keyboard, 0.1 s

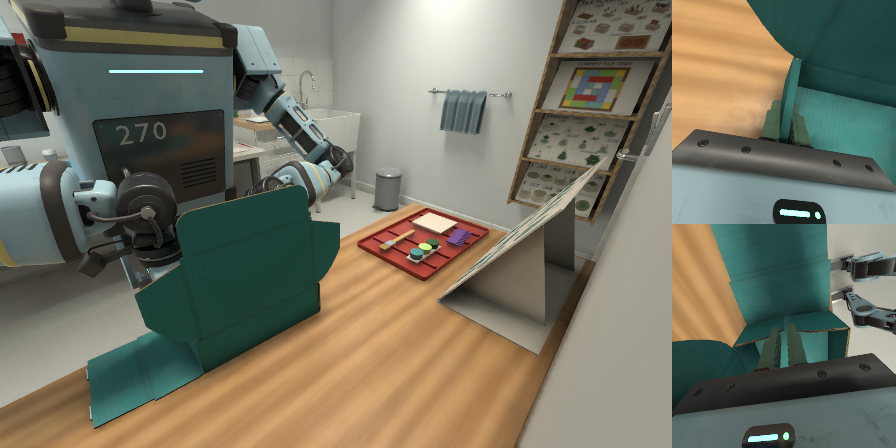R -255 373 385, 1 100 -1, -65 1 76, 11. L -65 410 510, 39 80 -46, -78 2 -63, 11. Base. Camera 442, 0 45 89, 100 -1 0

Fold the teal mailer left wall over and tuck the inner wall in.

R> z4 L> f3 x2
